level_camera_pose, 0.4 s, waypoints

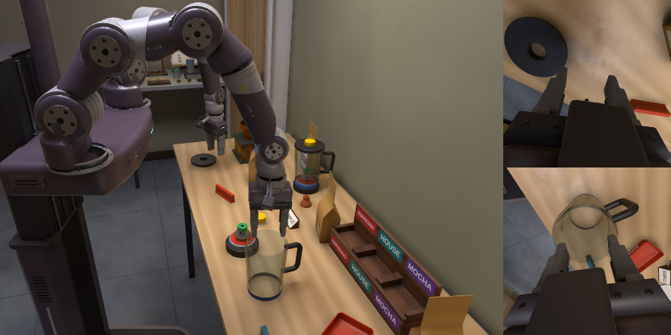R 48 559 760, 0 100 0, 100 0 9, 58. L -134 652 1421, 0 100 -1, 66 -1 -75, 56. Base. Camera 746, 1 46 89, 100 -1 0
R512640440500600500600500509058 L467663605500600499566499425056 B500500500

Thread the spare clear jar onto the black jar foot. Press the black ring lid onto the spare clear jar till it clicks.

L459673620500600500591500458056
